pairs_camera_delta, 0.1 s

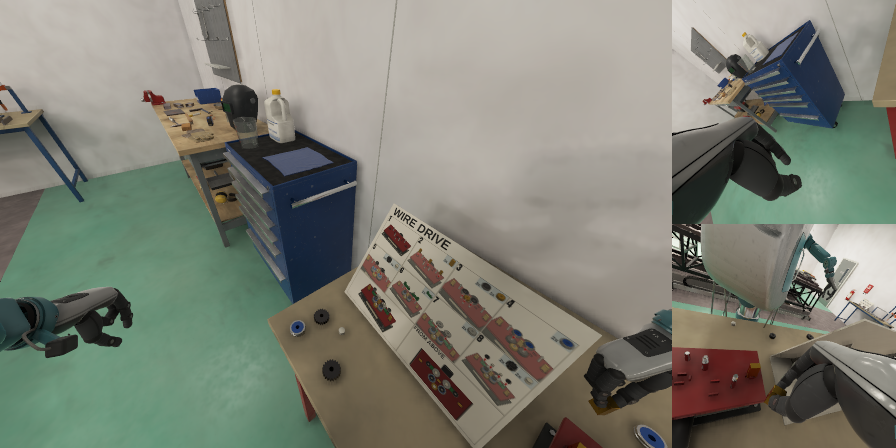R 439 285 387, -2 92 39, -100 -5 6, 1, tips 16 35 124, 16 56 125, 7 44 63. L -409 203 453, 1 79 61, 11 60 -79, 9, tips 15 -29 125, 16 -64 126, 6 -43 74. Base. Camera 600, 0 -79 -61

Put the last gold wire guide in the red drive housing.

R: position x=+4 y=+16 z=-23 rotation rx=+0.0 ry=-7.5 rz=-5.8 grip=-1 thumb thumb_x=+1 thumb_y=+11 thumb_z=-3 index index_x=+2 index_y=-11 index_z=-4 middle middle_x=+0 middle_y=+0 middle_z=+0 | L: position x=+0 y=+0 z=+0 grip=+1 thumb thumb_x=+0 thumb_y=+1 thumb_z=+0 index index_x=-1 index_y=+1 index_z=+0 middle middle_x=+0 middle_y=+0 middle_z=+0 | base forward=+0 left=+0 turn_left=+0.0
